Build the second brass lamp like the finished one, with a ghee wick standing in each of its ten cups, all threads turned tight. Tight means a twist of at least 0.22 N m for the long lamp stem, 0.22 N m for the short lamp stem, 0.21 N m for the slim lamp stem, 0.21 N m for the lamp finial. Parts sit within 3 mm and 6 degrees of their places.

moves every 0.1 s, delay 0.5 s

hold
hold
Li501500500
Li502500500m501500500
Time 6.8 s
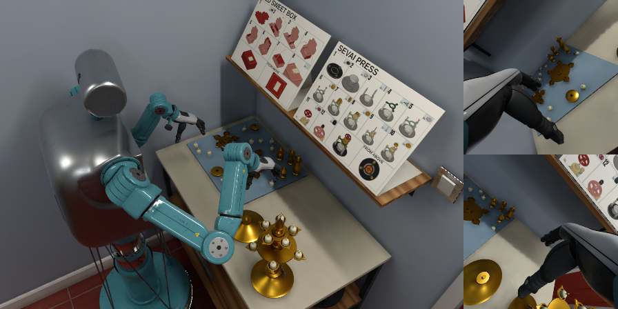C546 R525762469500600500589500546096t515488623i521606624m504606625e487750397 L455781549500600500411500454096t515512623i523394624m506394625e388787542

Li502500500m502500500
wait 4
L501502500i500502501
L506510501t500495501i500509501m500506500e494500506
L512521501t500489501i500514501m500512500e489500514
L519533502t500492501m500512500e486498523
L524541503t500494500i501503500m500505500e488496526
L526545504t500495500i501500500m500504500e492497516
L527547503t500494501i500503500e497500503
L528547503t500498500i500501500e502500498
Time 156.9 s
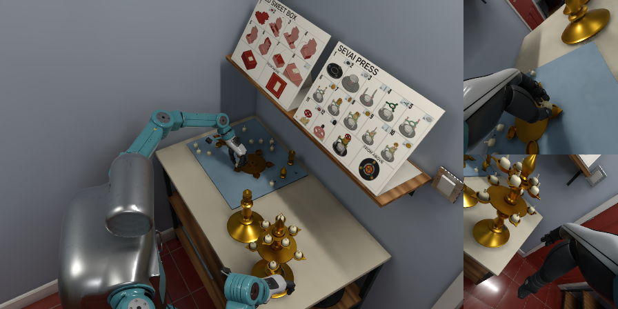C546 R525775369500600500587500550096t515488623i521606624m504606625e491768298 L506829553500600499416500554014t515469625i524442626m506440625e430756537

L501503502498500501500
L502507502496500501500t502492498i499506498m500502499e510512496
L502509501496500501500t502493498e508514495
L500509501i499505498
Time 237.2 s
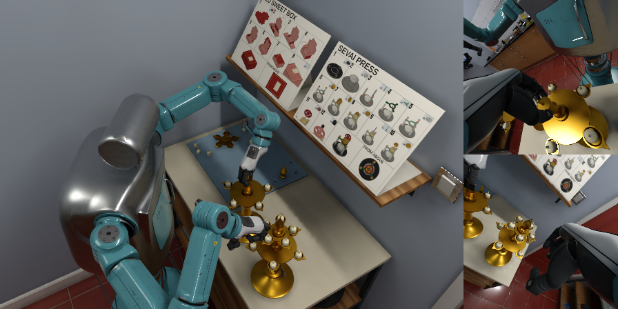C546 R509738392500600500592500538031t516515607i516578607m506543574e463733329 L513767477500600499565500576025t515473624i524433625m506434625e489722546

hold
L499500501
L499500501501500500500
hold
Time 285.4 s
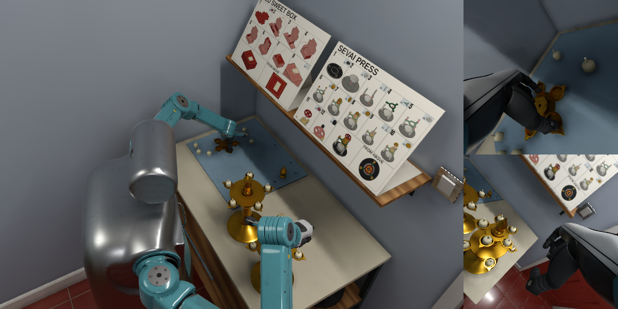C546 R541738388500600500578500563031t516515607i516578607m506543574e515733314 L495836591500600501510501401045t515492625i515408625m506456573e443742549

L502501467500506500500t501508500i500500499
L502501467500506500500t501507499i500501500
L502501467499506501500i500501501
L502501467499506501500
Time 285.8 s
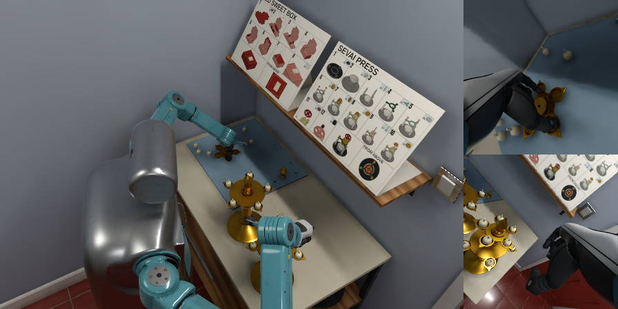C546 R541738388500600500578500563031t516515607i516578607m506543574e515733314 L496836578500600500501500400043t515491625i515409626m506456570e440741550

L502500467500506500500t501505499e506499499
L502500467500505500500
L502500468500505500500
L502501471500505500500
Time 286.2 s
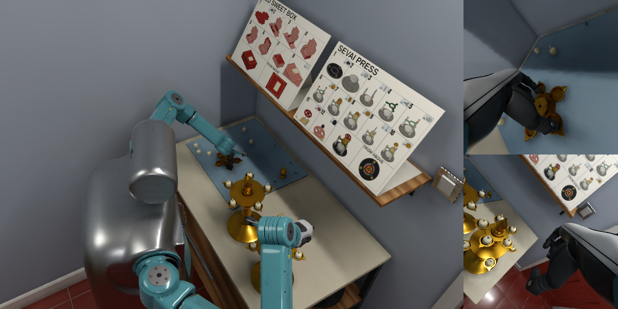C546 R541738388500600500578500563031t516515607i516578607m506543574e515733314 L497836564500600500493500400049t515496625i515409625m506456574e440742550

L502501474500505500500t500503500
L501501478500504500500
L501501482499503500500
L500501486499502500500t501502500
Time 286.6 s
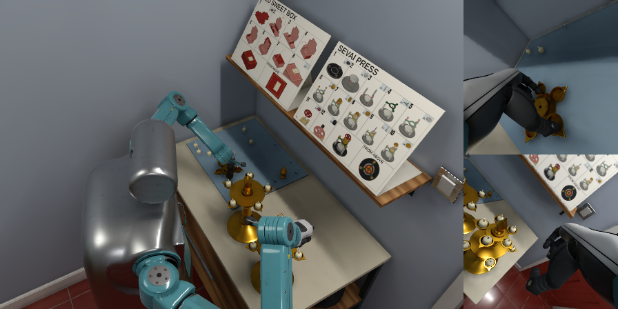C546 R541738388500600500578500563031t516515607i516578607m506543574e515733314 L498836550500600500485500401050t515498624i515410626m506456574e443742549

L500500491500502500500
L500500498
L500500504500499500500
Lt501500500
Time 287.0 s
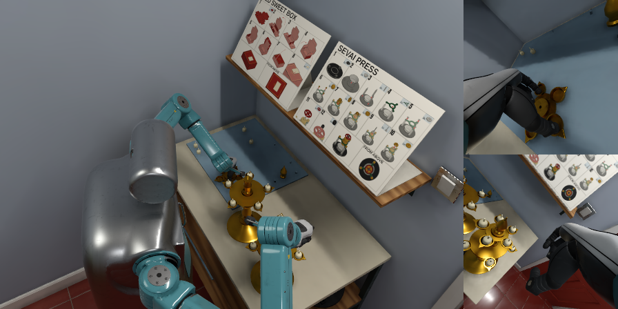C546 R541738388500600500578500563031t516515607i516578607m506543574e515733314 L498836539500600500478500402050t515498624i515410626m506456574e446744548

L500500502t500498501
Lt500498500
Lt499498500
hold
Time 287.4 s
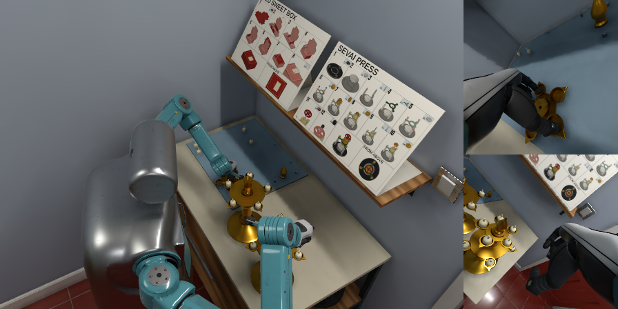C546 R541738388500600500578500563031t516515607i516578607m506543574e515733314 L498836537500600500476500403051t515499624i515410626m506456574e446744548

Lt500502500i500497500
hold
L500496500t500502500
L500489500e499493501
L500484500
L500482500
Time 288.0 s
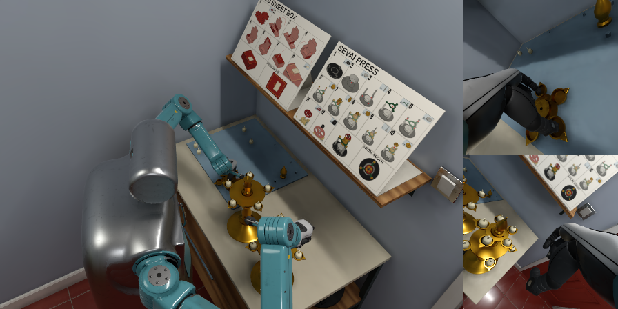C546 R541738388500600500578500563031t516515607i516578607m506543574e515733314 L498836537500600500477500403051t515498624i515408626m506456574e446744548

L500483500
L500486500
L500492500
hold
hold
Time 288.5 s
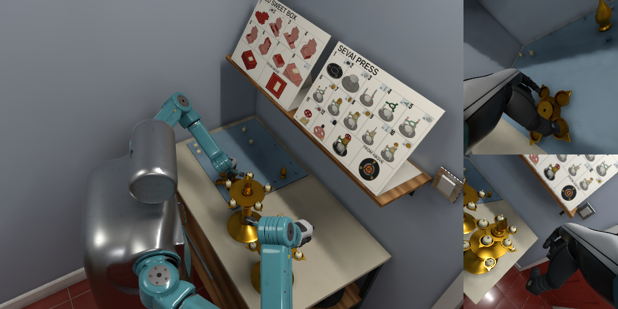C546 R541738388500600500578500563031t516515607i516578607m506543574e515733314 L498831537500600500477500403052t515499624i515407626m506456574e444741549

L500500500
hold
hold
Lt500502500i501498500m500500504
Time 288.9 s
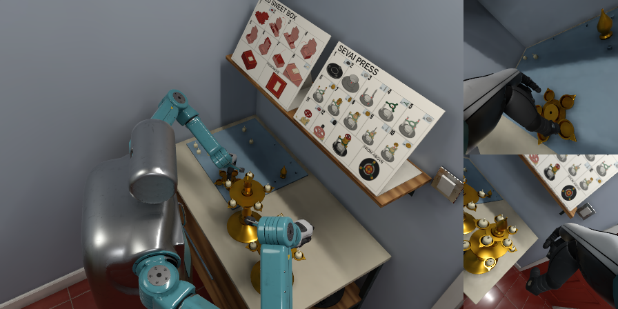C546 R541738388500600500578500563031t516515607i516578607m506543574e515733314 L498826537500600500477500403052t515499624i515407626m506456574e442740549

Lt500506500i504494500m499499521
Lt500510500i506490500m499478542
Lt500510499i506490499m500445544
Lt500507499i505494499m501447528
Li503497499m501462508
Lm501482500
hold
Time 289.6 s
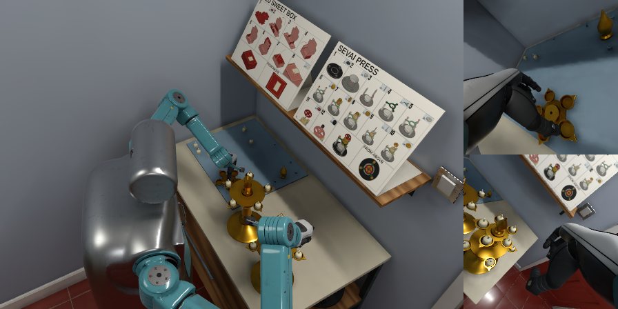C546 R541738388500600500578500563031t516515607i516578607m506543574e515733314 L498826537500600500477500403063t515505624i519401626m505454598e442740549

B500501499
B497506494
B492517482
B487531467
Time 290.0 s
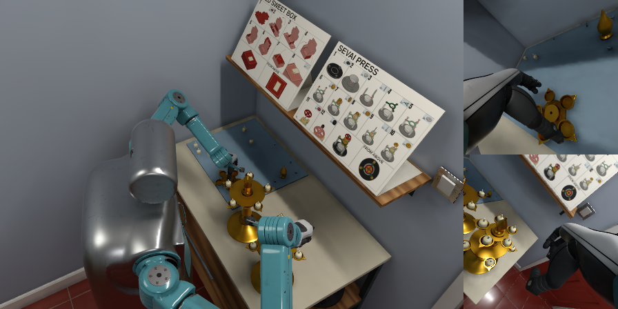C546 R541738388500600500578500563031t516515607i516578607m506543574e515733314 L498826537500600500477500403096t515512623i524397625m506397626e442740549

L498500502500500500500 B482543455
B479549449
B479551447
B481548450
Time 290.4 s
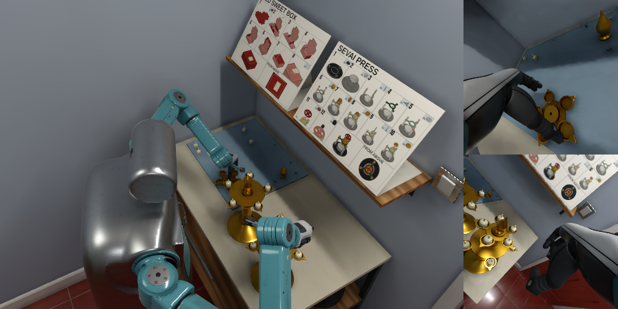C546 R538738387500600500580500561031t516515607i516578607m506543574e510733315 L500826538500600500475500403096t515512623i524398626m506394626e443740552

B484540457
B488528469
L501500498 B494515483
hold
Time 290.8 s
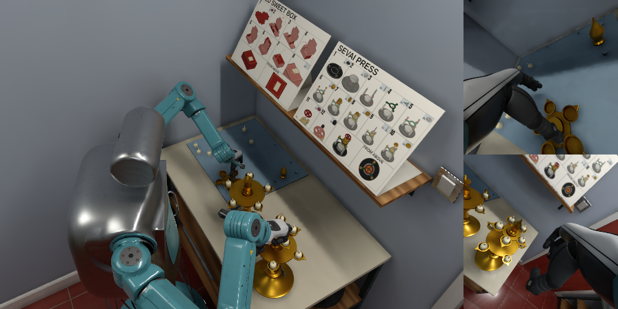C546 R520738390500600500588500548031t516515607i516578607m506543574e481733322 L505826545500600500460500408096t515512623i524398626m506394626e452740566

hold
hold
hold
hold
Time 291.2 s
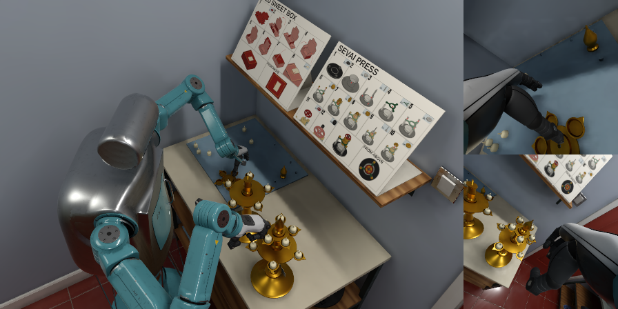C546 R508738393500600500592500539031t516515607i516578607m506543574e464733329 L509826548500600500451500413096t515512623i524398626m506394626e459740575

hold
hold
hold
hold
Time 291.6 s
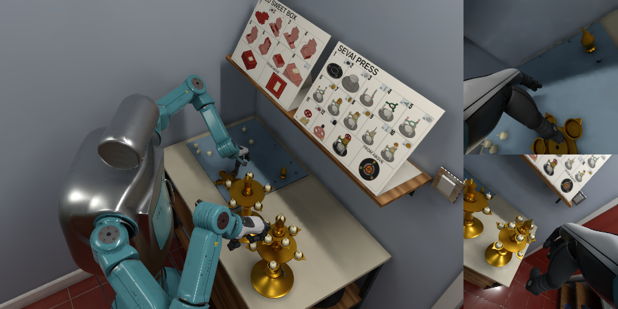C546 R509738392500600500592500539031t516515607i516578607m506543574e464733329 L510826548500600500451500413096t515512623i524398626m506394626e459740574

L501499512500501500500t500490502i500503500m500506500
L502498525500503500500t500484502i500508500m500511500
L503497538500505500500t500485501i500508500m500511500
L503497548500506500500t500490499i500505498m500511499
L504498553500506500500t500492500i500506499m500511500
L504498554500506500500t500489500i500509500m500512500
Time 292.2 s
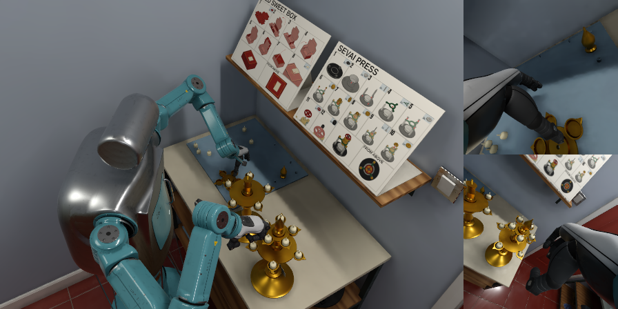C546 R509738392500600500592500539031t516515607i516578607m506543574e464733329 L510826548500600500451500413096t515512623i524399626m506394626e458739575

L504498555500507499500t500488500i501511500m500512500
L504499555500507499500t500490500i500510500m500512500
L503500554500507500500t500498500i500510500m500505500
L503500554500506500500t500498500i500505500m500505500
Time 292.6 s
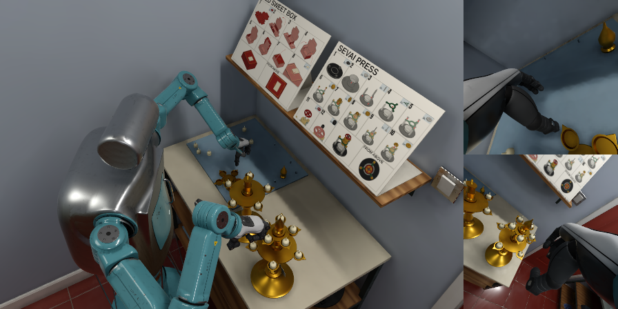C546 R509738392500600500592500539031t516515607i516578607m506543574e464733329 L511825566500600500445500417071t515494624i523409626m506408625e445737581

L504499555501506499500i500501499m500502499
L504499553501507499500t500490498i500504499m500506499
L503500548500506500500t500500499i500501500m500501500
L503500541500505500500t500494499i500504500m500503500
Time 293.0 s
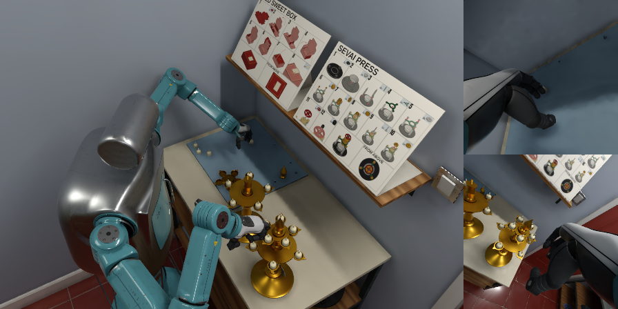C546 R509738392500600500592500539031t516515607i516578607m506543574e464733329 L513825589500600500437499423044t515482625i524422626m506423625e437736583

L503499530501504500500t500503501i500500501m500499501
L502500520e512501498
L501500510i500499500e507499498
Lm500499500e501498499
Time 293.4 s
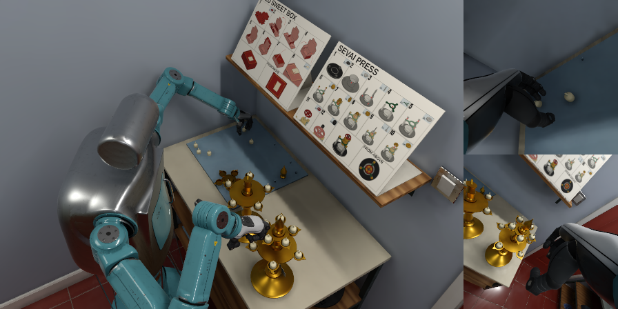C546 R509738392500600500592500539031t516515607i516578607m506543574e464733329 L514825612500600499430499429035t515477624i524427625m506428625e438737582

hold
hold
hold
L501511500
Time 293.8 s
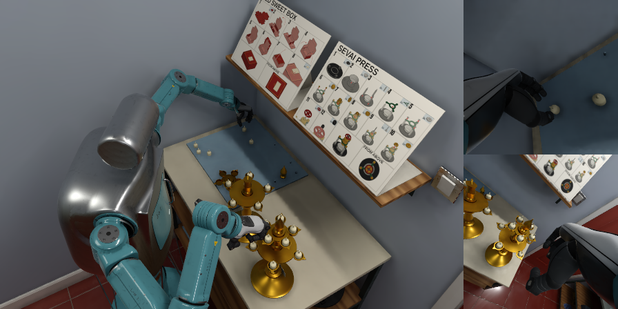C546 R509738392500600500592500539031t516515607i516578607m506543574e464733329 L515824623500600500427500432036t515479624i524427626m506428626e442737581

L501521500
L501524500500501500500
L501520500
L500514500
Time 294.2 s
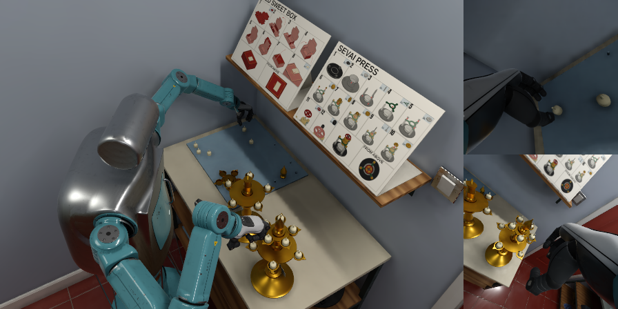C546 R509738392500600500592500539031t516515607i516578607m506543574e464733329 L515824623500600500427500432037t515479625i524427625m506427626e442737581

L500509500
hold
hold
L500500500
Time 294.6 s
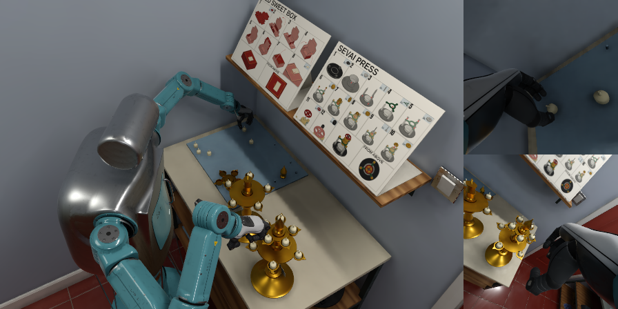C546 R509738392500600500592500539031t516515607i516578607m506543574e464733329 L516832623500600500426500433037t515479625i524427625m506427625e448741579

hold
hold
Lt500494500i500505500m500505500
hold
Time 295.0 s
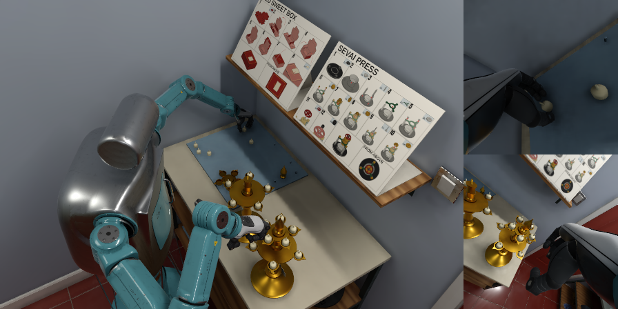C546 R509738392500600500592500539031t516515607i516578607m506543574e464733329 L516835623500600500426500433037t515479625i524427625m506427625e449742578

Lt500494500i500505500m500505500
Lt500495500i500505500m500506500
Lt500495500i500505500m500505500
Lt500495500i500505500m500506500
Lt500495500i500505500m500506500
Lt500495500i500505500m500506500
Lt500498499i500501499m500501499
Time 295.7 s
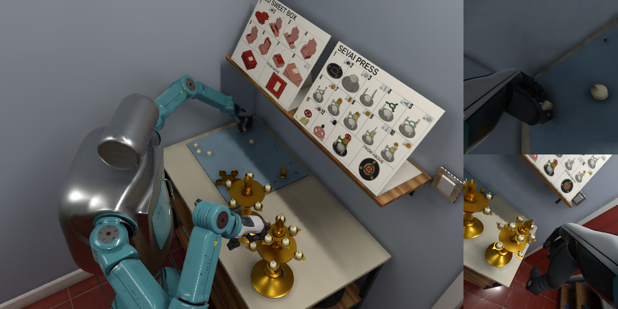C546 R509738392500600500592500539031t516515607i516578607m506543574e464733329 L516835623500600500426500433026t515473625i524433625m506432626e449742578

Lt500493498i499502499m500502498
Lt500490497i499503499m500503498
Lt500491497
L500498500i500504499m500505499
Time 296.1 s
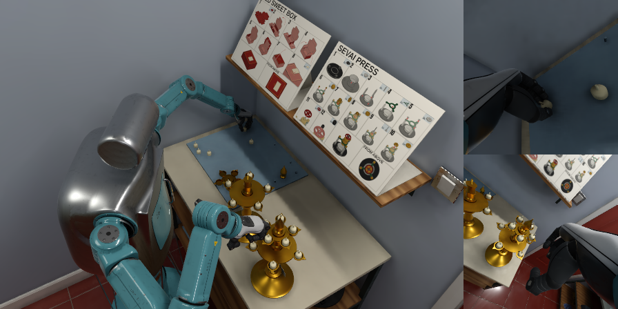C546 R509738392500600500592500539031t516515607i516578607m506543574e464733329 L516835623500600500426500433016t516469625i524438626m506439626e449742579

L500495500m500505498
L500493500
L500493499
L499493498
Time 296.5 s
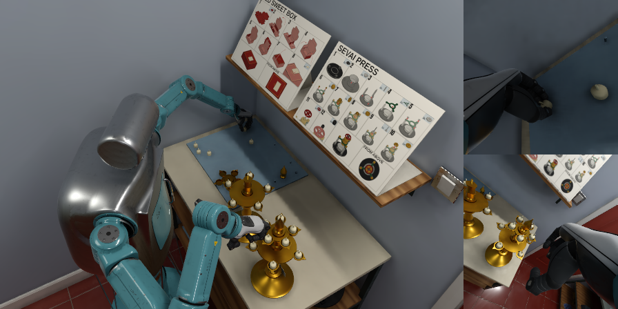C546 R509738392500600500592500539031t516515607i516578607m506543574e464733329 L516835623500600500426500433015t515468625i524438626m507438626e449742578

L500493497
L499493495
L498493492500501500500
L497493485500502500500
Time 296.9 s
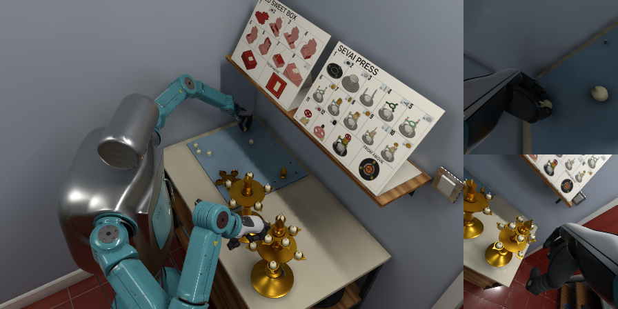C546 R509738392500600500592500539031t516515607i516578607m506543574e464733329 L516833623500600500426500433014t515468624i524439626m507439626e448741579

L495493474500503500500
L493494463500503500500
L492495454499504500500t502492498i499504499m499505498
L491497449499505500500
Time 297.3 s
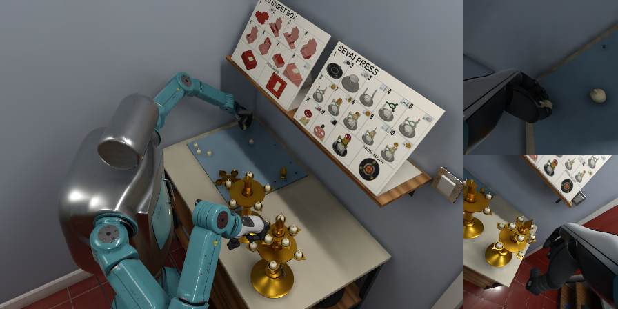C546 R509738392500600500592500539031t516515607i516578607m506543574e464733329 L516830622500600500426500433014t515468624i524439625m507439626e444739581

L490498448500506500500
L490498448500506500500
L491498447499505501500
L491498447499505501500
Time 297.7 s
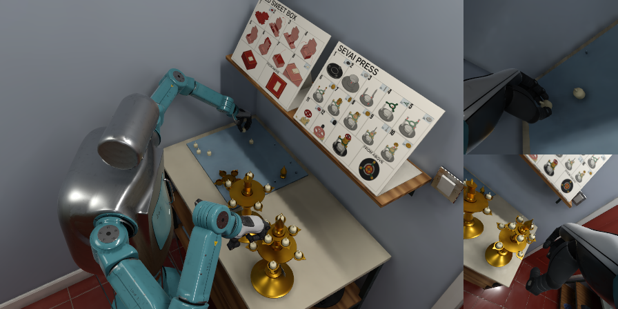C546 R509738392500600500592500539031t516515607i516578607m506543574e464733329 L513828609500600500423500436014t515468624i524439625m507439626e435736583

L491499447500505500500
L490499448500506500500
L490499448499506501500
L491500452499505501500
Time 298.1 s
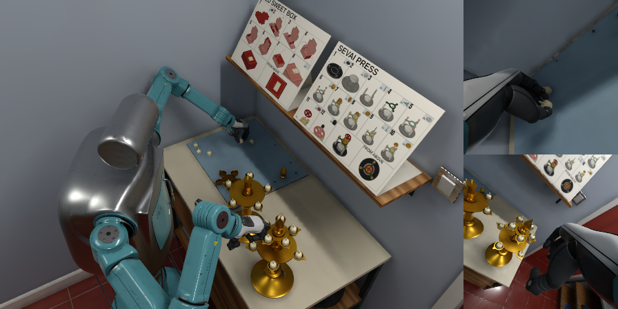C546 R509738392500600500592500539031t516515607i516578607m506543574e464733329 L509826587500600501418501442014t516468624i524439626m506439625e430735583

L493503458500504500500
L494507470500503500500
L497511483
L498510492499501501500t500492498i499505498
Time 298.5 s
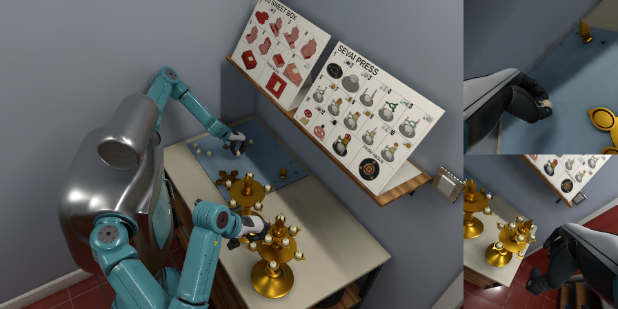C546 R509738392500600500592500539031t516515607i516578607m506543574e464733329 L505826565500600501414501449014t516468624i524439626m506439625e433736583

L500505498
L500502500
hold
hold
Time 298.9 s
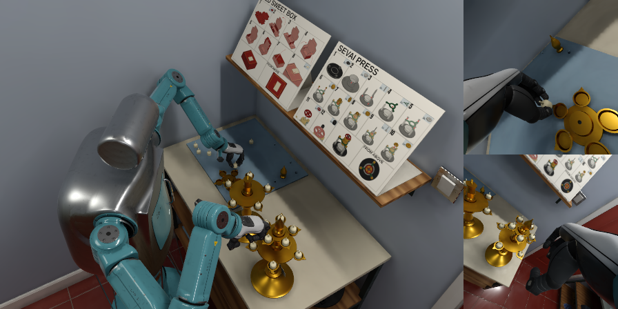C546 R509738392500600500592500539031t516515607i516578607m506543574e464733329 L502827549500600500412500453014t516468624i524439626m506439625e439739582

L500506500t500493498i499504499m500503499
L500512500501500499500i499503499
L500513500t500494499m500502499
L500509500t500495499i500503499
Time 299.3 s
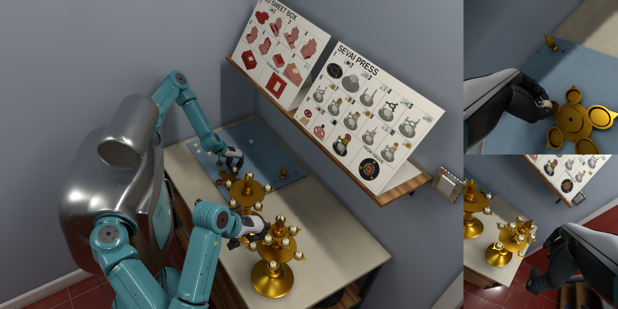C546 R509738392500600500592500539031t516515607i516578607m506543574e464733329 L502829548500600500411500454014t516468624i524439625m506439625e440739582

hold
L500501500t500495499i500502500
hold
Lt500496499
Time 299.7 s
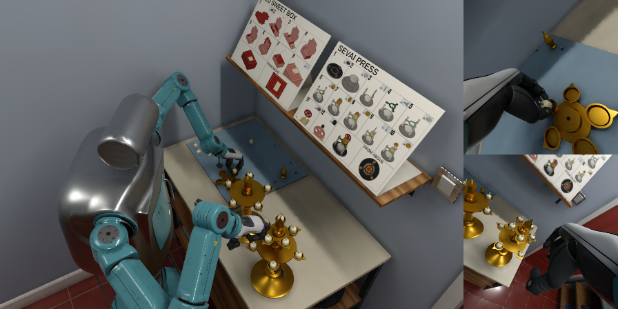C546 R509738392500600500592500539031t516515607i516578607m506543574e464733329 L502833548500600501411501454014t516468624i524439625m506439625e442741581

hold
Lt500498500i500501500m500501500
L500499500t500499500i500500499m500500501
Lt500501500i500499500m500499500
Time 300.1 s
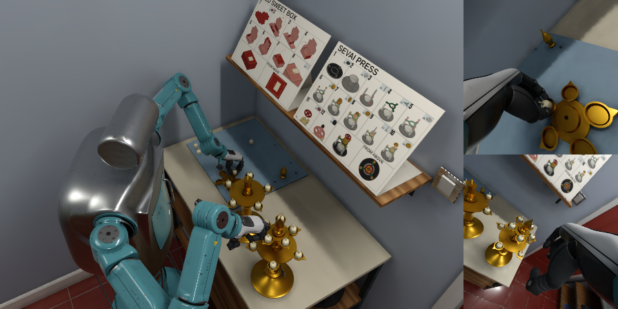C546 R509738392500600500592500539031t516515607i516578607m506543574e464733329 L502834548500600501411501454015t515469625i524439625m506439625e443741581

Lt500501500i500498500m500498500
L500494500t500502499i500497500m500497499
L500483500t500503500i500497500m500497500
L504475509t500508500i500492500m500492500
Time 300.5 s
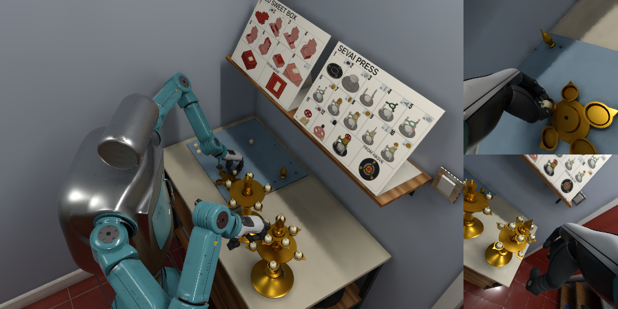C546 R509738392500600500592500539031t516515607i516578607m506543574e464733329 L502834548500600501411501454016t515469625i524439625m506438626e443741581

L510474524t500508500i500491500m500491500
L515481538
L519492546
L521499550
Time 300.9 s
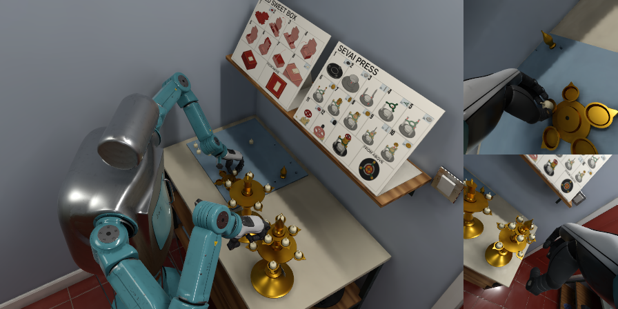C546 R509738392500600500592500539031t516515607i516578607m506543574e464733329 L502831548500600501411501454021t515471624i524436625m506436625e441740581

L521501552
L520501552
L520501551
L520502548500500500500
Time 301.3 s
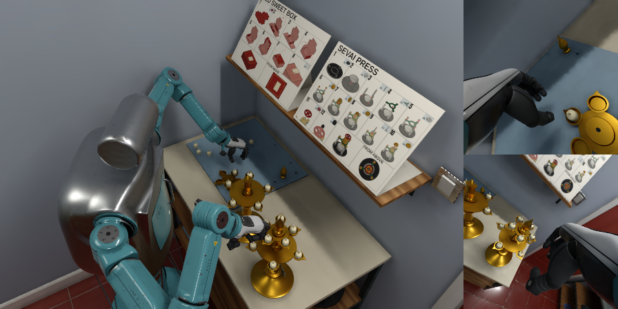C546 R509738392500600500592500539031t516515607i516578607m506543574e464733329 L508823562500600501411500454037t515479624i524427625m506427625e433736583

L518502543
L514501534
L509500524e511501498
L505500514e509498499
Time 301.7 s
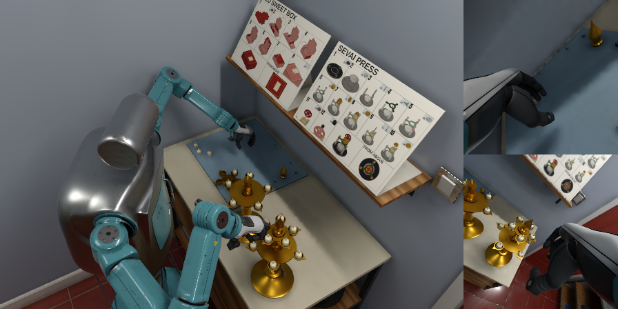C546 R509738392500600500592500539031t516515607i516578607m506543574e464733329 L517824584500600500411500454038t515479624i524427625m506427625e434736583

L503499506
hold
hold
L500512499
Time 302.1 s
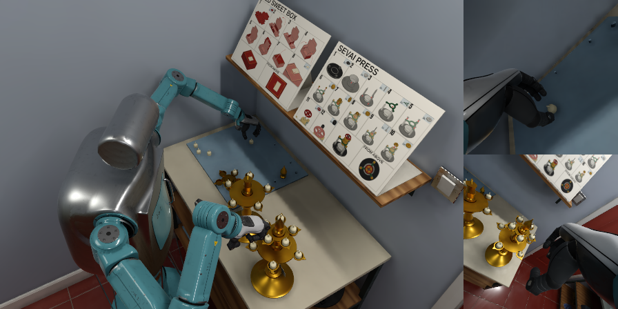C546 R509738392500600500592500539031t516515607i516578607m506543574e464733329 L523824599500600500411500454038t515479624i524427625m506427625e440737582

L500522499
L500524499
L500520500
L500514500
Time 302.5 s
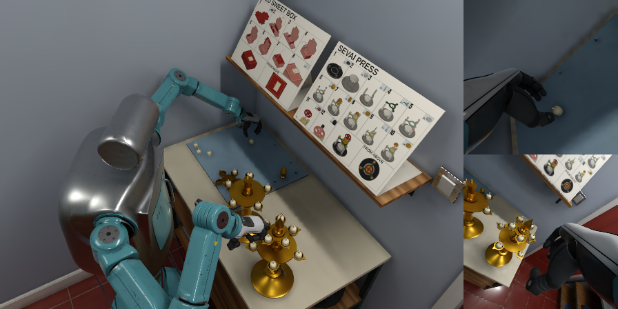C546 R509738392500600500592500539031t516515607i516578607m506543574e464733329 L523824600500600500411500454038t515479624i524427625m506427625e441737582

L500509500
L500504500
hold
hold
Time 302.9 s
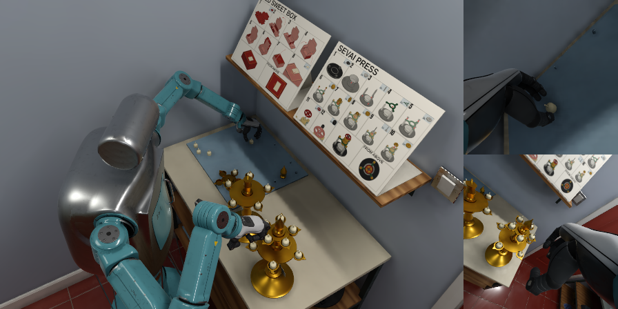C546 R509738392500600500592500539031t516515607i516578607m506543574e464733329 L524833600500600500411500454038t515479624i524427625m506427625e446740580

Lt500496500i500503500m500503500
Lt500494500i500505500m500505500
Lm500505500
Lt500495500i500505500m500505500
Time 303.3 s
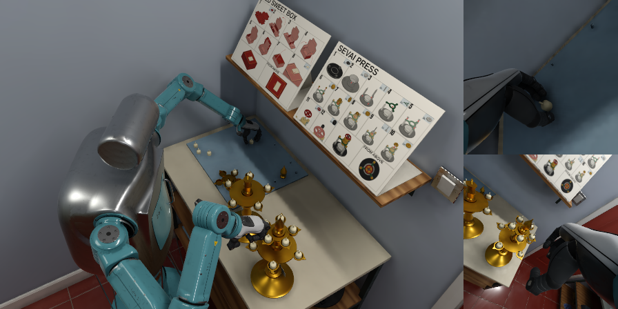C546 R509738392500600500592500539031t516515607i516578607m506543574e464733329 L524836600500600500411500454038t515479624i524427625m506427625e447741579

Lt500496500i500505500m500505500
Lt500496500i500505500m500505500
Lt500496500i499505500m500505500
Lt500496500i499505500m500505500
Lt500496500i500505500m500505500
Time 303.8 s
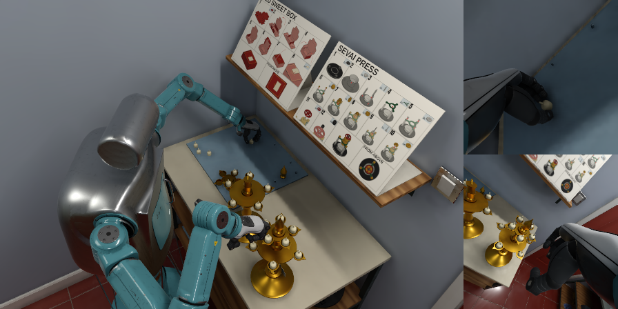C546 R509738392500600500592500539031t516515607i516578607m506543574e464733329 L524835600500600500411500454026t515473624i524432625m506432625e447741579

L500501500t500498499i500501499m500501499
L500501500t500494498i500502499m500502498
Lt501491497i499503499m500503498
L500499500
